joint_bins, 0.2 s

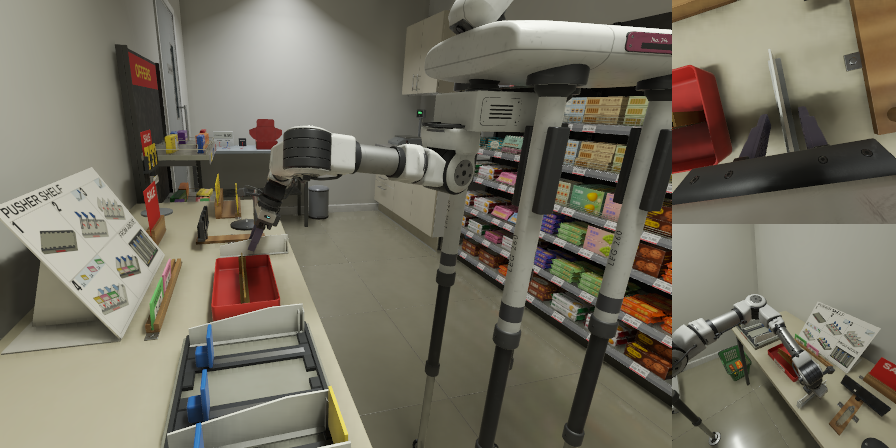R joints -22 100 105 113 -68 -76 79, 714 -233 12, 41 4 -91, 8 -100 0, 40. Torso joints 665. Base. Camera 655 819 404, -17 -94 -30, -98 17 3

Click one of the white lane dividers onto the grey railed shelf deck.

128 128 128 128 128 128 128 0 128 128 128 128
